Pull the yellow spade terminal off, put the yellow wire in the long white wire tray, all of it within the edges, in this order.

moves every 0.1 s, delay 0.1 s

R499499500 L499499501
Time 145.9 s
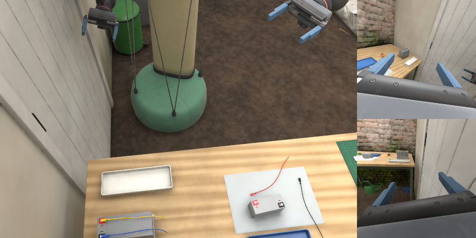C557 R419707476499507400404471498110e390670649 L576645418421507439439499579110e602682568

B503504500
B511513500
B521524500
B529534501
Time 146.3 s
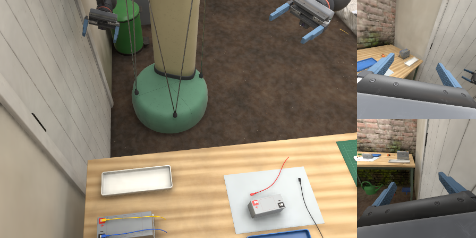C557 R424706470500507400404471498110e395670643 L580644412421507439439500579110e606682562

B534540501
B535540501
L500499500 B531536500
B523527500
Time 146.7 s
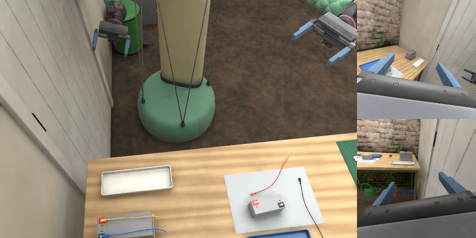C557 R437707451500508400404471498110e407670625 L594647393421507439439498579110e618682545

R495499507 B515517500
hold
hold
hold
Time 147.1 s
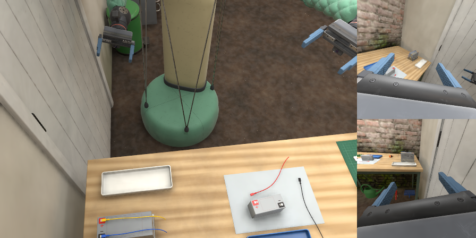C557 R438707449500507400404471498110e407669621 L595644391421507439439500579110e621682542

hold
hold
L502501497
hold
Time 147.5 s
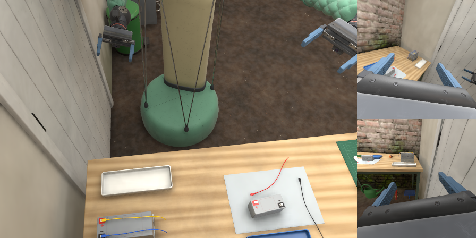C557 R439707448500507400404471498110e410670620 L596645390421507439439499579110e621682540

hold
hold
hold
L490501493500501499496
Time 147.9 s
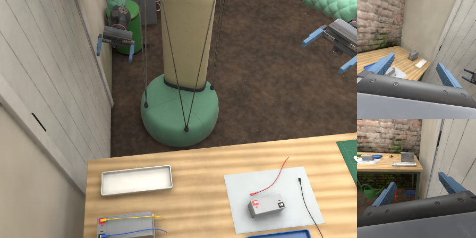C557 R439707449500507400404471498110e409670621 L595645390421507439439499579110e621682541

L481505484501502498490
L471508475502504496500
L463510470502505495492
L459510467502505495500
